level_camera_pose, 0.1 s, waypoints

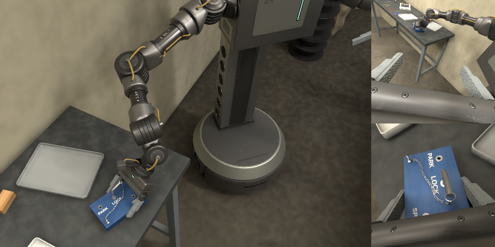R -214 1030 524, -55 67 -49, -66 0 75, 100. L 556 708 864, -93 31 -21, -23 -4 97, 110. Camera 1047, 0 77 64, 100 0 0
R447757381445567451434500575100 L639677466407531479477496597110

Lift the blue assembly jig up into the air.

R452747381445567450433500574090
